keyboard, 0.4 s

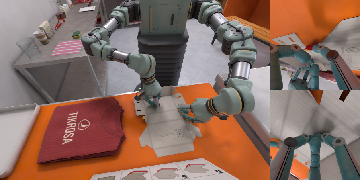R 69 556 391, 24 94 -23, -16 27 95, 6, tips 0 -5 142, 7 4 145, 17 -9 108. L 194 542 320, -35 87 34, 17 41 -90, 11, tips 0 2 148, 17 -9 108, -17 -10 108. Base. Camera 571, -6 74 67, 100 8 0

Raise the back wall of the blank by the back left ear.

R> z6 index -2 -2 -1 L> a1 r13 w11 k6 l3 x1 thumb 0 -1 -1
